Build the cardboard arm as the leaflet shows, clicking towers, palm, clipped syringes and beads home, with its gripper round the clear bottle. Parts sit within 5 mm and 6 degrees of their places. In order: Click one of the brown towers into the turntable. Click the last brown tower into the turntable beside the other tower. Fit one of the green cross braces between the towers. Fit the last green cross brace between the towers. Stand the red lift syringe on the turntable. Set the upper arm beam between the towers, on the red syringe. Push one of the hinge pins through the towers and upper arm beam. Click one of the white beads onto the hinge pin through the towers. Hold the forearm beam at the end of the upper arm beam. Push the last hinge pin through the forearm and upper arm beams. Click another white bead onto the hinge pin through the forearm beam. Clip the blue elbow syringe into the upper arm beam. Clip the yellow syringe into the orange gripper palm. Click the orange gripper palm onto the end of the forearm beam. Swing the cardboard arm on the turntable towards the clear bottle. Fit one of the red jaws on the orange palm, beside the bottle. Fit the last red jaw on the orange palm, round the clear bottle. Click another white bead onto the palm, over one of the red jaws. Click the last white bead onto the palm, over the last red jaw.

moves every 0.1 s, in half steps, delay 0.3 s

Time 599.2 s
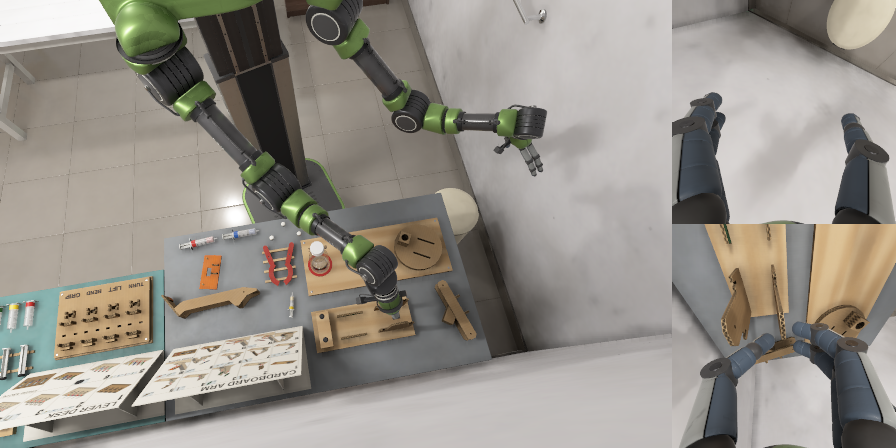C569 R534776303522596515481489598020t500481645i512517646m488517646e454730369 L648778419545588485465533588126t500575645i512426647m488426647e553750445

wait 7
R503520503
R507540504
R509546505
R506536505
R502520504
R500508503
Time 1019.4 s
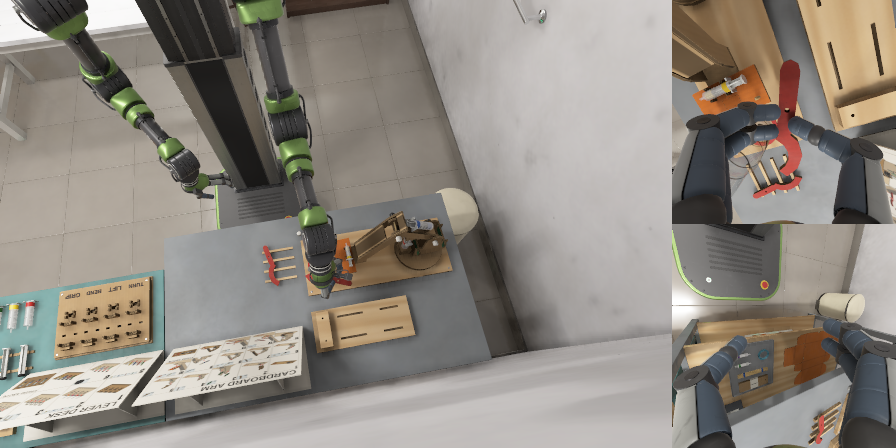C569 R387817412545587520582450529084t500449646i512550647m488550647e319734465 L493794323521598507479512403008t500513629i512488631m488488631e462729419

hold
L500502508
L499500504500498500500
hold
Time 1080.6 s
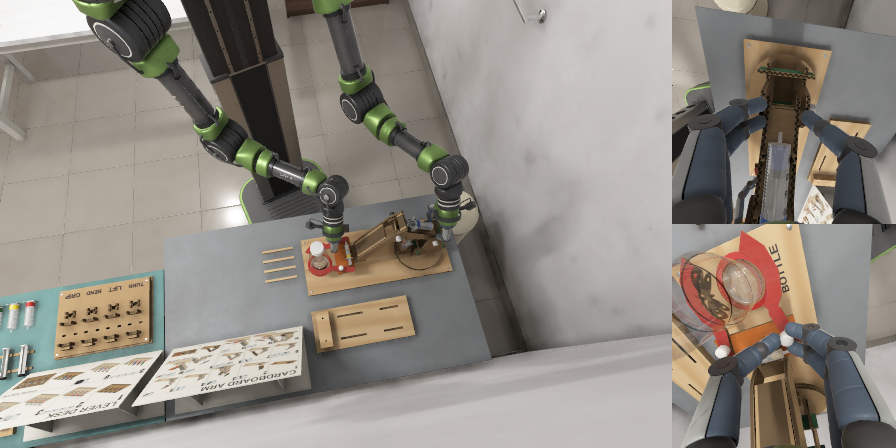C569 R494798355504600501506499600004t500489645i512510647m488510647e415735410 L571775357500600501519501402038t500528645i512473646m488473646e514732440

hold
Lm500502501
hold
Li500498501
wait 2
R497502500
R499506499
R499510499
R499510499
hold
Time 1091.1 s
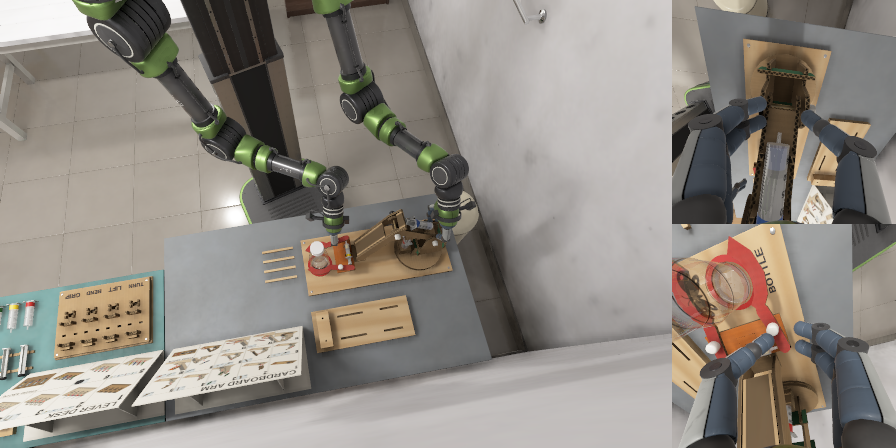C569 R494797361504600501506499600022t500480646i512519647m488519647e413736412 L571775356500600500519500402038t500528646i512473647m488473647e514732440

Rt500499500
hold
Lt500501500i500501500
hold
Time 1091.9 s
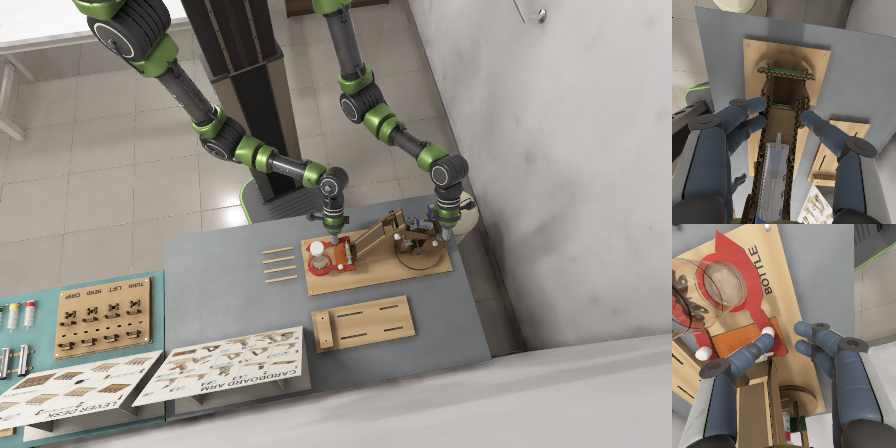C569 R494799362504600501506499600022t500480645i512519647m488519647e413736412 L571775356500600500519500402038t500528645i512473646m488473646e514732440

R497496506
R497502506
R499506504
R499508501
R499510501
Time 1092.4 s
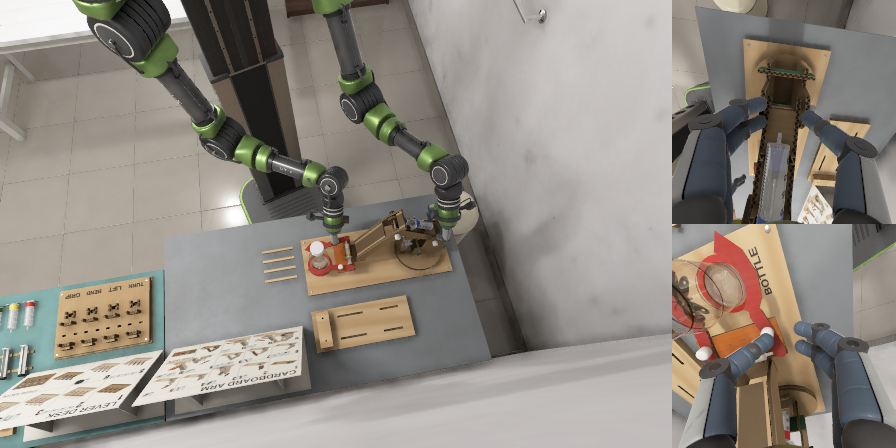C569 R494798362504600501506499600023t500480645i512519647m488519647e413736413 L571775357500600500519500402038t500528645i512473646m488473646e514732440

hold
Lt500500501
hold
Li500500501
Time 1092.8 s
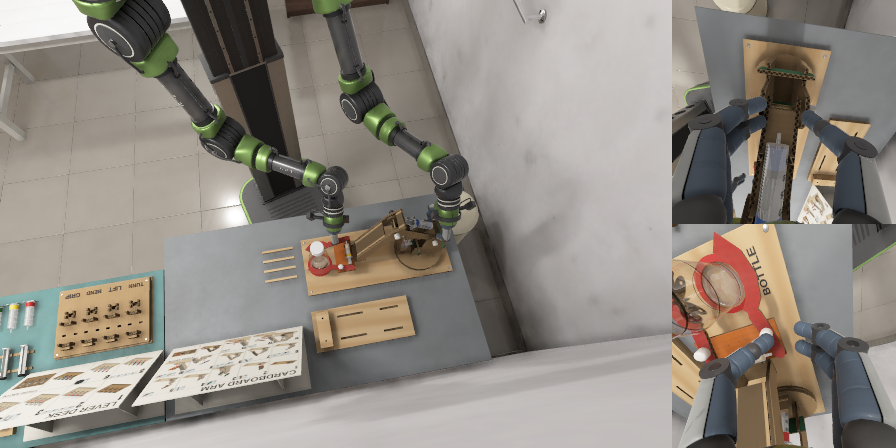C569 R494799362504600500506499600022t500480645i512519647m488519647e413736413 L571775356500600500519500402038t500528645i512473647m488473647e514732440

Rt500499501
Li500499500
Lt500501501
Lm500501500
Rt500498501 Lt500502500
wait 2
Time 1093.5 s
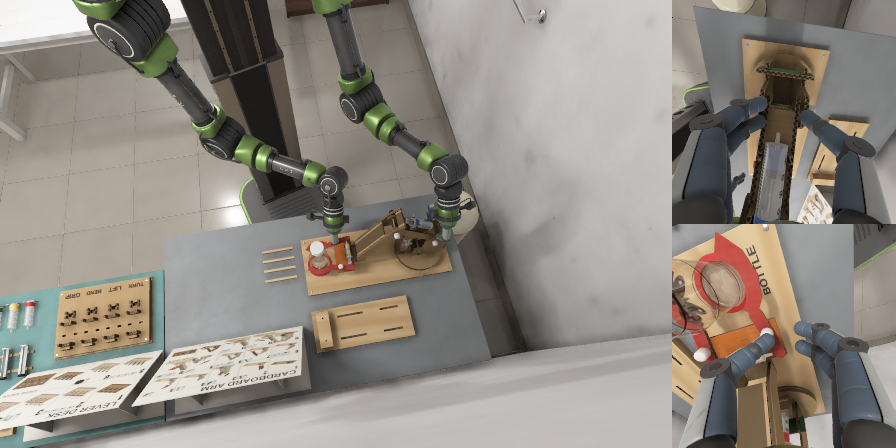C569 R494799362504600500506500600021t500481645i512519647m488519647e413736413 L571775356500600499519499402038t500527646i512473647m488472647e513732440

Rt500498501
hold
R497508500t500498501
Lt500502501m500501500
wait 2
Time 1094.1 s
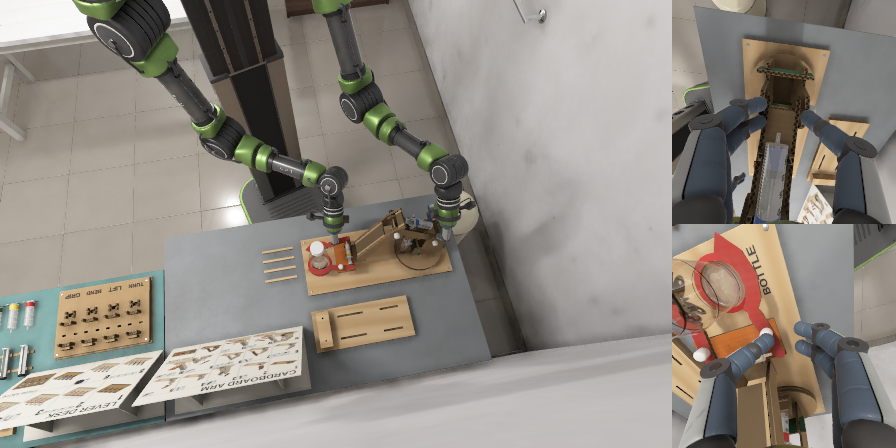C569 R494799362504600500506500600022t500480646i512519647m488519647e413736413 L571775356500600499519500402038t500528645i512473647m488473647e513732440

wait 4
Lm500501501
Rt500498500
hold
Rt500499500
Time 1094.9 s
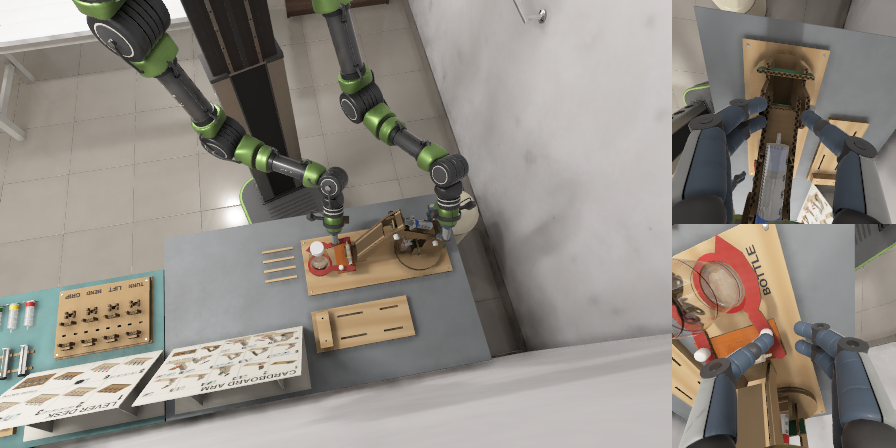C569 R494800362504600500506500600023t500480646i512519647m488519647e413736413 L571775356500600500519500402038t500528646i512473646m488473646e514732440

Rt500499500
hold
Lt500501500m500499500
hold
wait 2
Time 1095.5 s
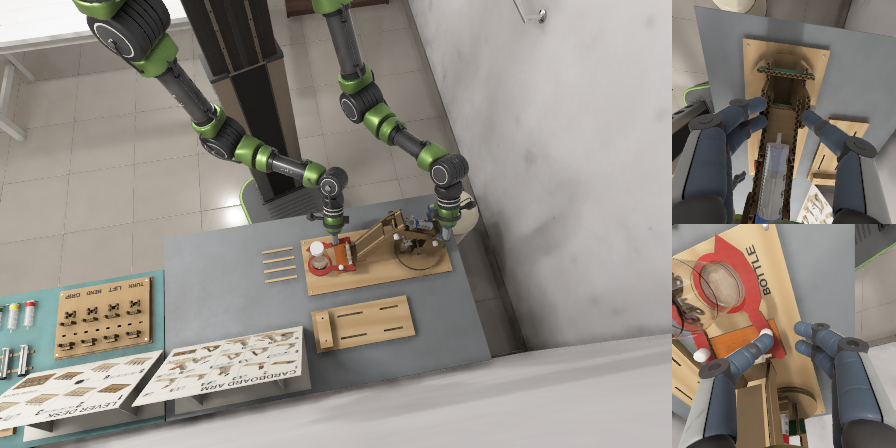C569 R494800362504600500506499600023t500480645i512519647m488519647e413736413 L571775356500600500519500402038t500529646i512473647m488474647e514732440

R497496503
R496490502t500499501 Li500501500
R496482502 Lt500501501
R496478502
R499482501
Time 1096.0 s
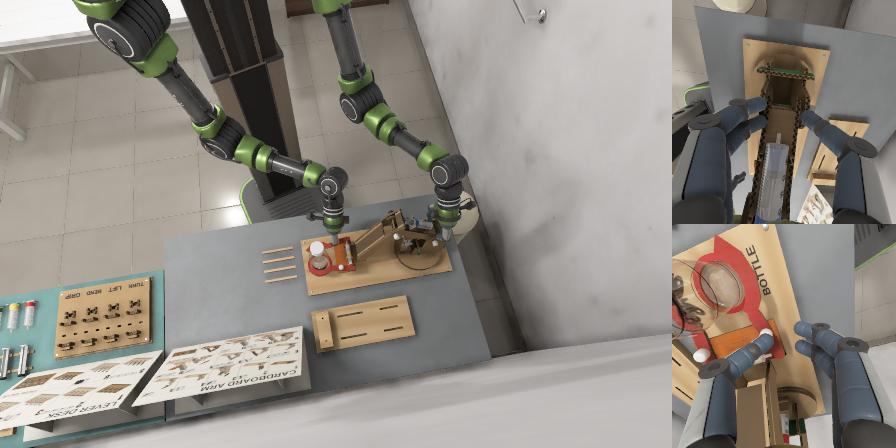C569 R494799362504600500506499600023t500479645i512519647m488519647e413736413 L571775356500600500519500402038t500528645i512473646m488473646e514732440

Rt500501500
hold
hold
Lt500499500
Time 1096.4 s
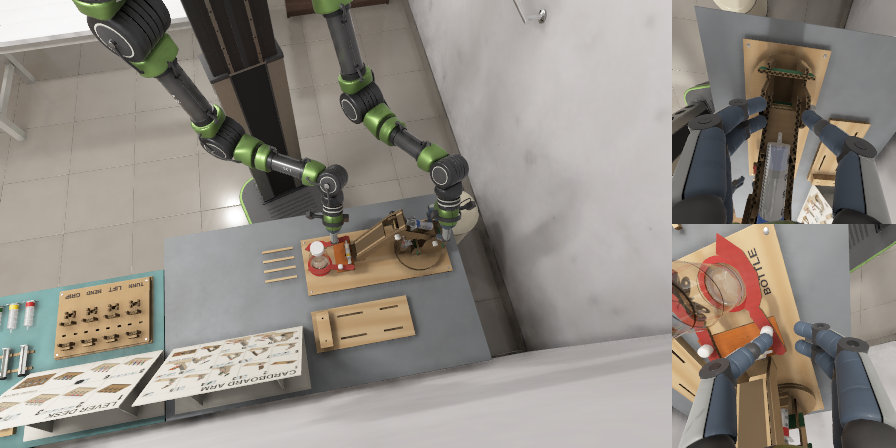C569 R493797362504600501506499600024t500479646i512519647m488519647e413736413 L571775356500600500520500402039t500529646i512473646m488473646e514732440

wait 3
L497506503500496500500
L497506503500494500500
Lt500500499
hold
Li500501501
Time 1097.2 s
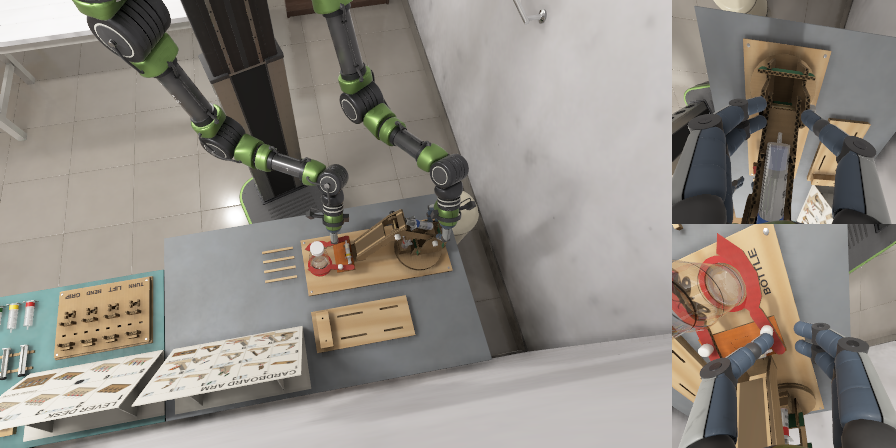C569 R494797362504600501506499600023t500479646i512519647m488519647e413736413 L571775357500600500521500402038t500528646i512473646m488473646e513732440

hold
Lm500499501
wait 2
L496506502500498500500
L494506503500496500500
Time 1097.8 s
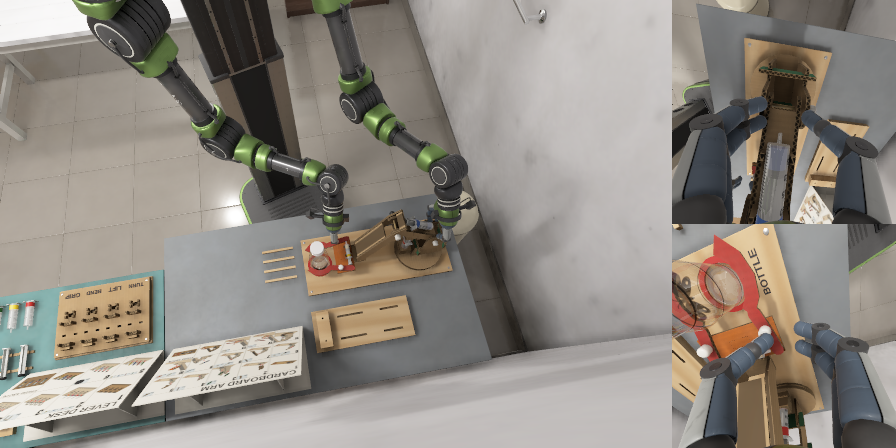C569 R494797362504600501506499600023t500479646i512519647m488519647e413736413 L571775357500600500522501402038t500528645i512473647m488473647e513732440

Li500500501
hold
Lt500499500i500499500m500498500
Lt500499501
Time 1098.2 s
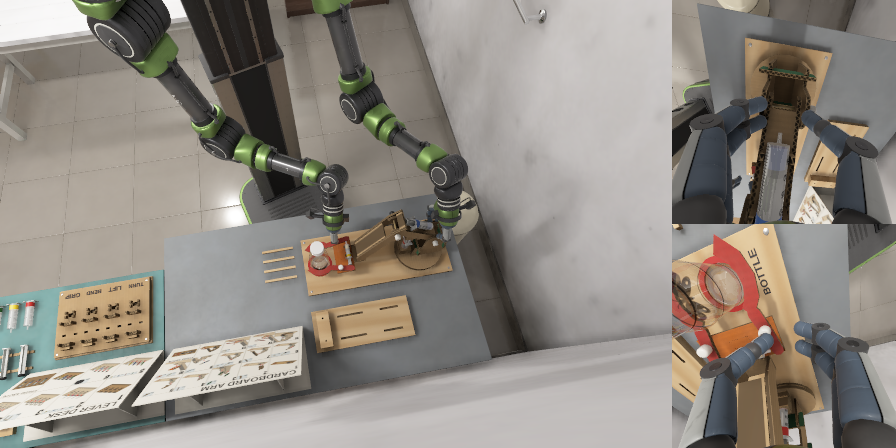C569 R494797362504600501506499600023t500479646i512519647m488519647e413736413 L571775357500600501523501403038t500528645i512474647m488473647e513732440

hold
Lm500498501
hold
hold
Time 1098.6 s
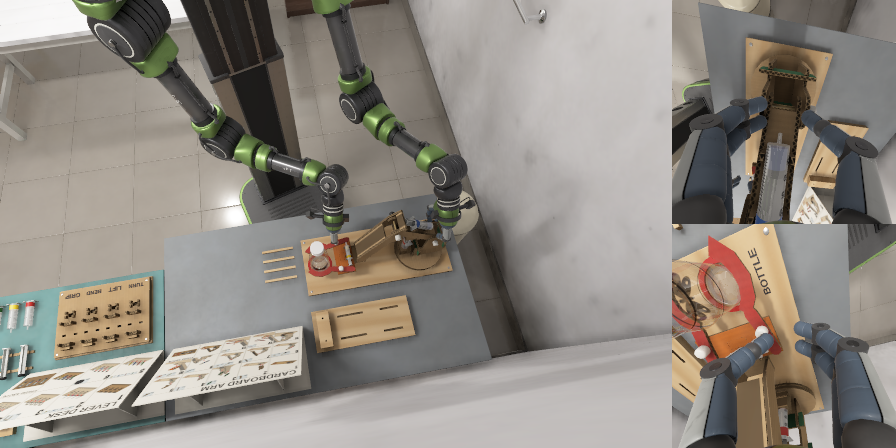C569 R494797362504600501506499600023t500479646i512519647m488519647e413736413 L571775357500600501524501403038t500528646i512473646m488473646e513732440

R484506512486510501500
R471514523470518500500
R457520526457524496500
R453522519453524492500 Lt500501500
R447524511450522490500
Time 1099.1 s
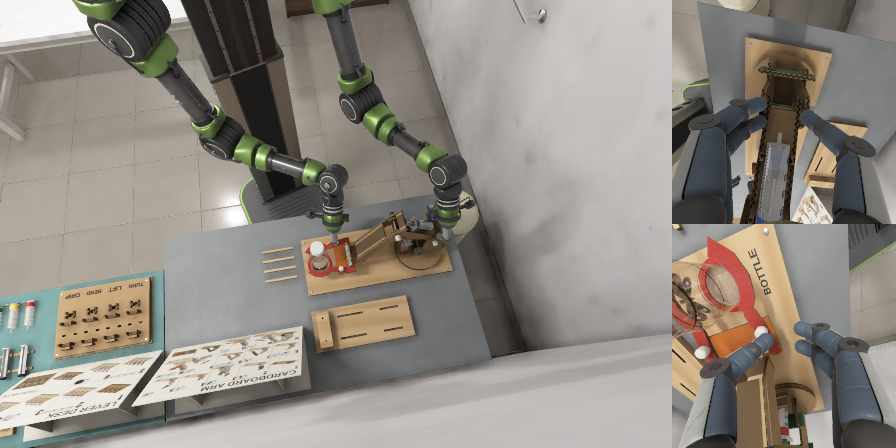C569 R492797363503600497509503600023t500480646i512519647m488519647e411737415 L571775357500600501524501403038t500528646i512473647m488473647e513732440

R446524505451518488500
R460518502466512490500
hold
hold
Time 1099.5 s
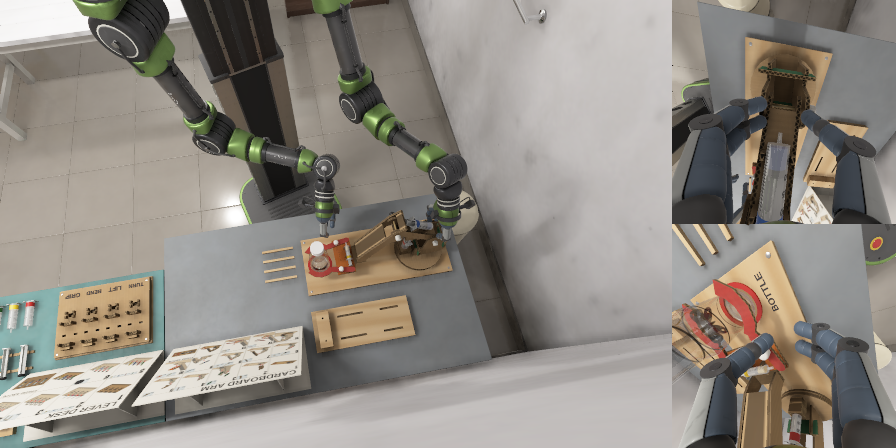C569 R484801366505595469523529593023t500480646i512519647m488519647e402739420 L571775357500600500524500403038t500528646i512473647m488473647e513732440

R497500500 Lt500500499
hold
Lm500497501
hold
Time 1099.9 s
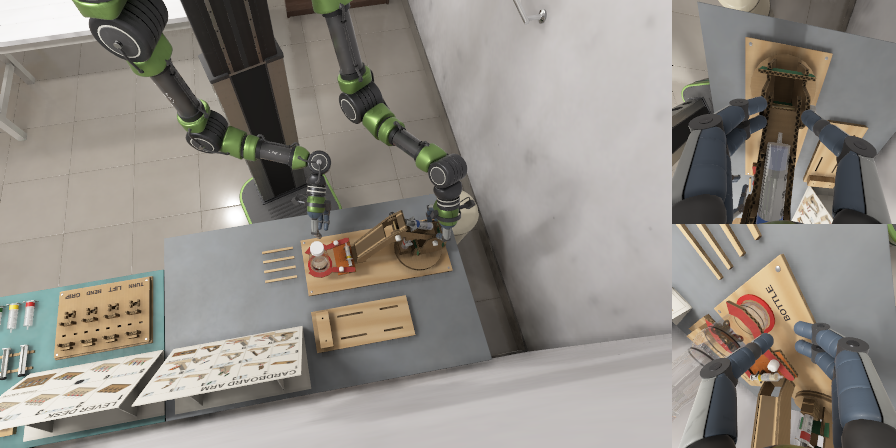C569 R481803365507591458528538588023t500480646i512519647m488519647e399739420 L571775357500600501524501403038t500528646i512473647m488473647e513732440

hold
R496514496 Lt500500501
R495526490
R494532486
R496526483
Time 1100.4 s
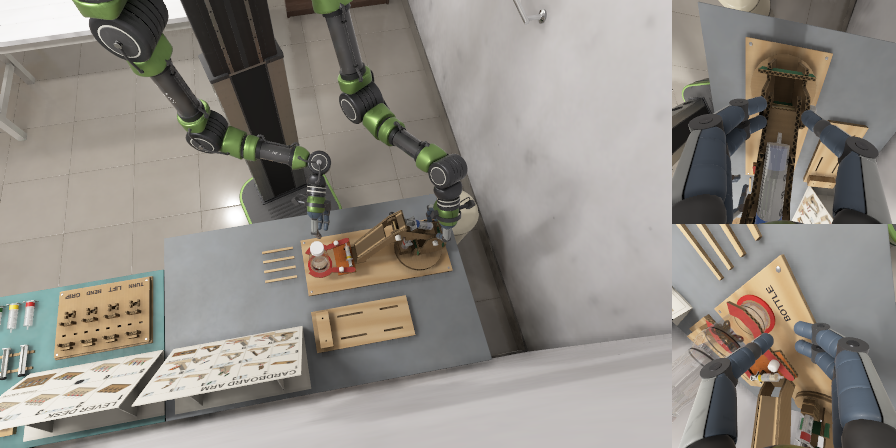C569 R481803365507591458528538588023t500480646i512519647m488519647e399739420 L571775357500600501524501403038t500528645i512473647m488473647e513732440

R498516485
R499506486
R500502492
hold
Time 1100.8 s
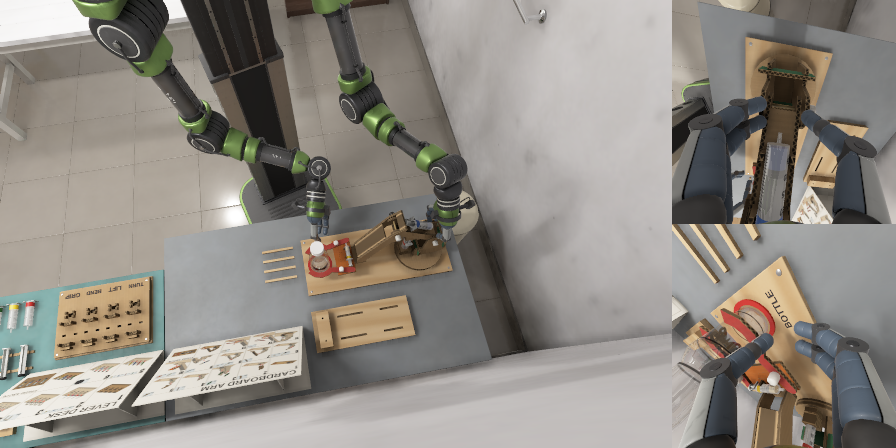C569 R480808362507591458528538588023t500480646i512519647m488519647e401739420 L571775357500600501524501403038t500528646i512473647m488473647e513732440

hold
hold
hold
hold
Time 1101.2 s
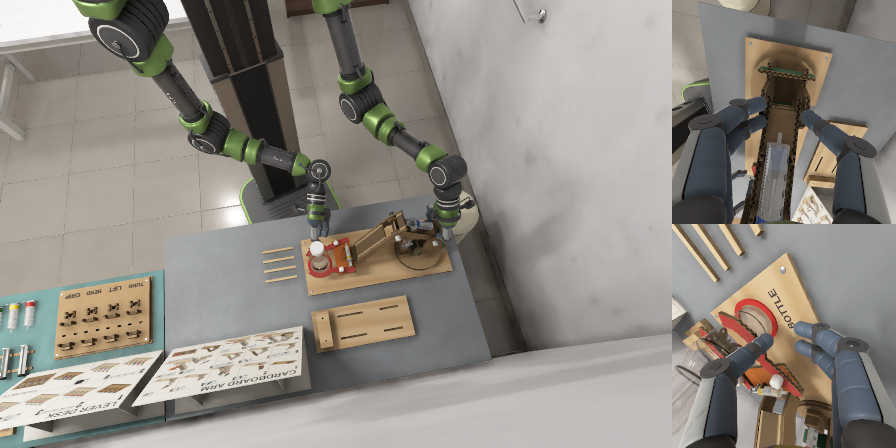C569 R480808361507591458527538588023t500480646i512519647m488519647e401739420 L571775357500600501524501403038t500528646i512473647m488473647e513732440

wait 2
R499492504
R496484510 L497506503t500500499
R495472517 L497506503496500499500
R494468522 L496506504493500499500m500497501
R498474517500498500500 L496506504493500499500
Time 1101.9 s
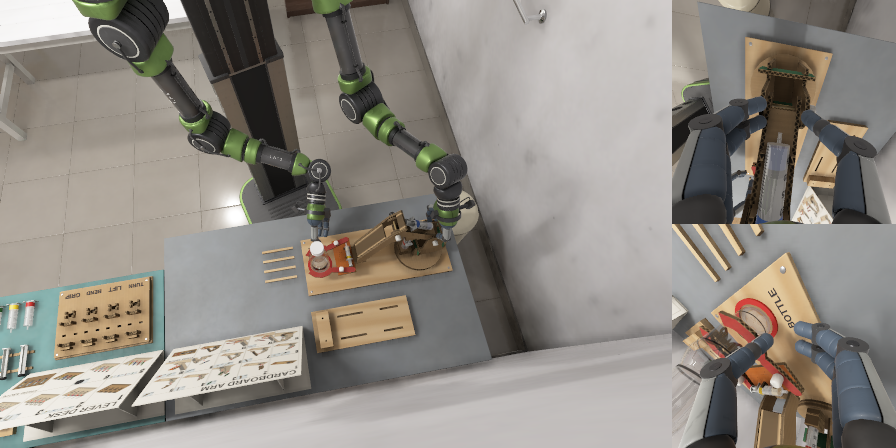C569 R480807362507591458528538588023t500480646i512519647m488519647e401739420 L571775357500600501524501403038t500528646i512473647m488473647e513732440

R496486510 Lt500500501
L497508503501500501500
L497508500506500503500
L497508500509500502500
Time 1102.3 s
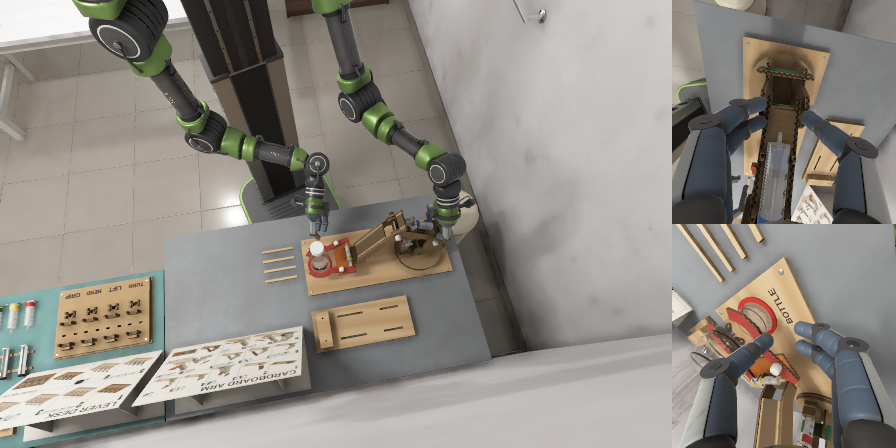C569 R480803364507591458527538588023t500480646i512519647m488519647e399739420 L571775357500600498524498403038t500528645i512473646m488473647e512732441

L497508500510500501500
L497506500507500501500i500500501
hold
L496502504
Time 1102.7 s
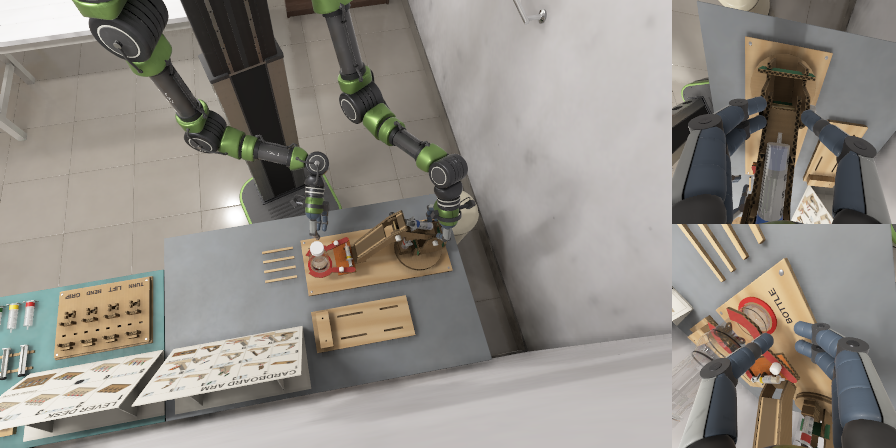C569 R480803364507591458527538588023t500480646i512519647m488519647e398739421 L571775357499600502524502403038t500528646i512473647m488473647e514731440

L496498504497500500500
L496494504496500499500m500498500
R499498501 L496490504494500497500
L496490504496500499500m500500499
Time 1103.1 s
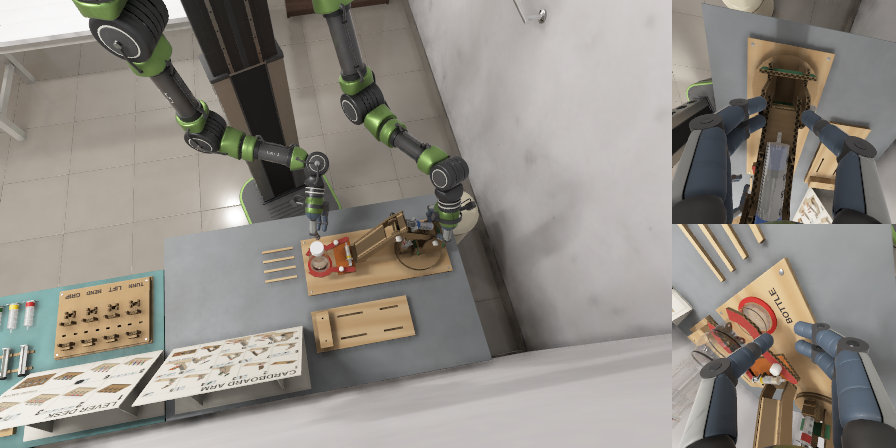C569 R480803364507591458527538588023t500480646i512519647m488519647e398739421 L571775357499600503524503403039t500528646i512473647m488472647e514731439

Li500500499m500502499
hold
hold
hold
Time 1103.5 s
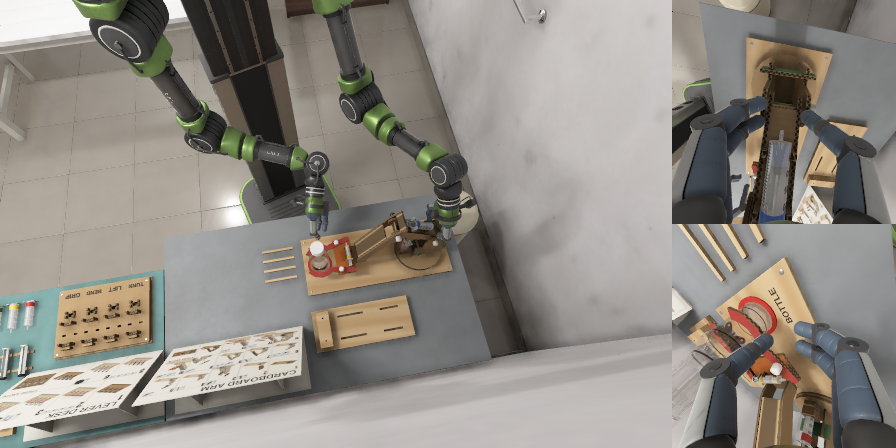C569 R480803365507591458527538588023t500480646i512519647m488519647e398739421 L571774357500600501524501403039t500528646i512473647m488471646e513732441

hold
L497498500
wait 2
R478500545 L497470500
R461500581 L499442501
R461500578 L499410501
R475498545 L497392503
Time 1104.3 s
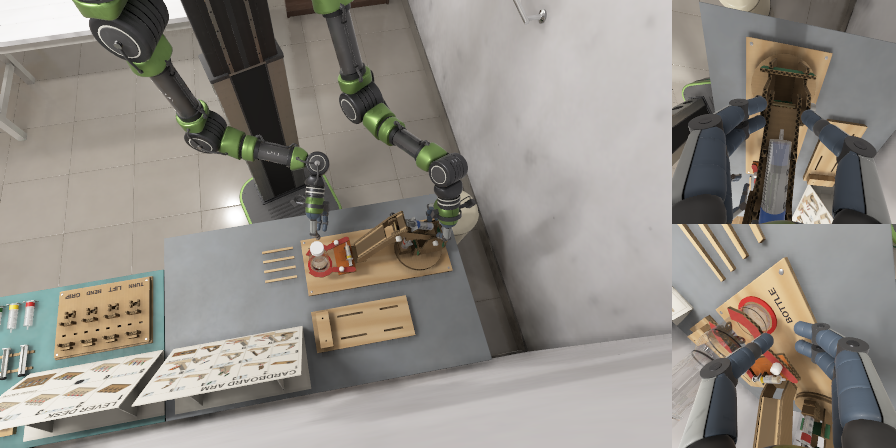C569 R480803365507591458527538588023t500480646i512519647m488519647e397739421 L570774357500600501524501403039t500528646i512473646m488472646e513732440

L497378500
L499378499
L500412500
L499452501
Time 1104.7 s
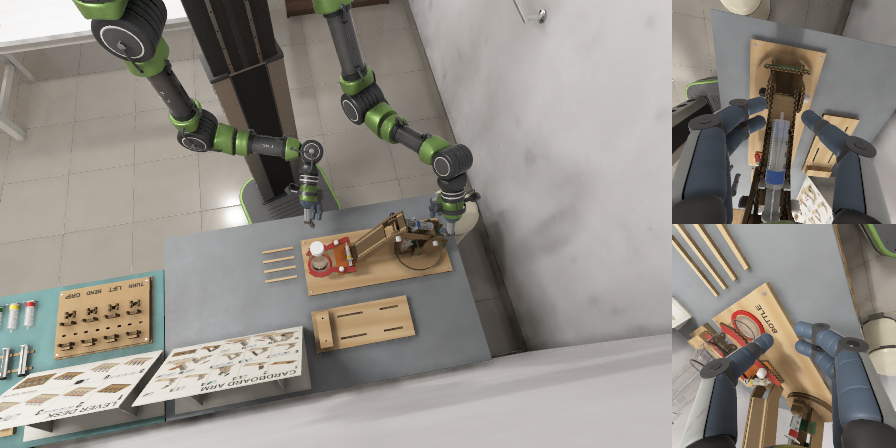C569 R475803375508590458527539588023t500480646i512519647m488519647e391739422 L571762357500600500524500403039t500528646i512473646m488472646e515731439

hold
hold
hold
hold
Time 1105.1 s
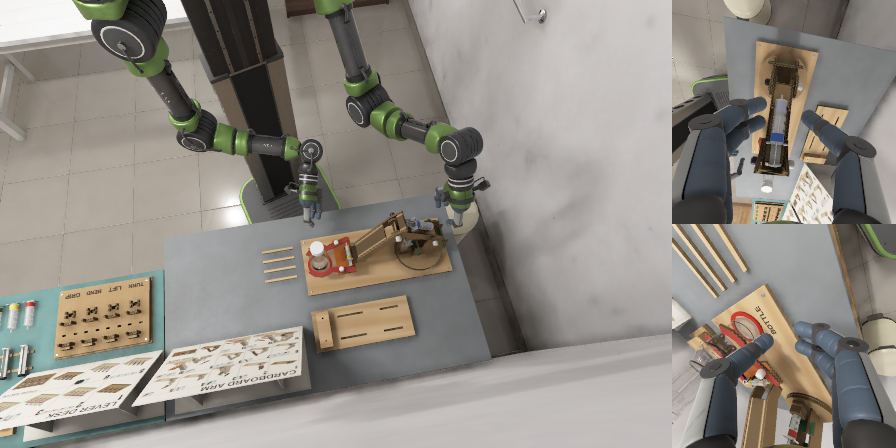C569 R475803376507591458527538588023t500480646i512519647m488519647e391739422 L571746357500600500524500403038t500528646i512473646m488472646e518728434

hold
hold
hold
hold
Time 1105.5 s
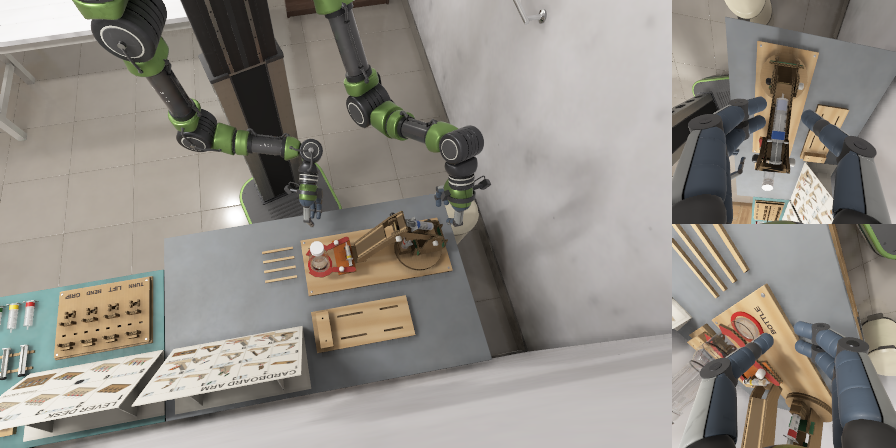C569 R475803376507591458527538588023t500480646i512519647m488519647e391739422 L571745357500600501524501403038t500528646i512473646m488472646e518728434

hold
hold
hold
hold
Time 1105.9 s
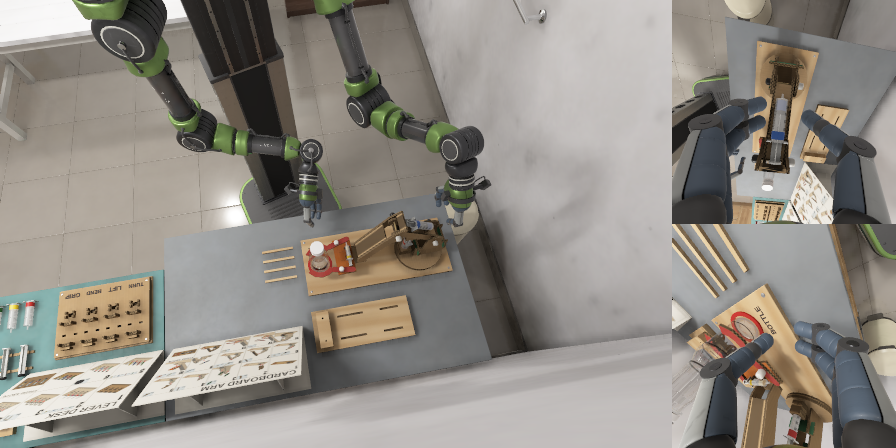C569 R475803376507591458527538588023t500480646i512519647m488519647e391739422 L571745357500600501524501403038t500528646i512473646m488472646e518728434

hold
hold
hold
hold
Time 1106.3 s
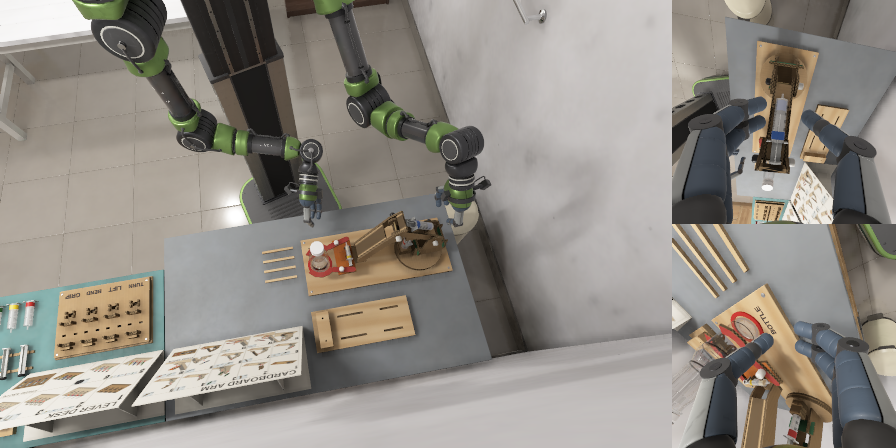C569 R475803376507591458527538588023t500480646i512519647m488519647e391739422 L571745357500600501524501403038t500528646i512473646m488472646e518728434

done
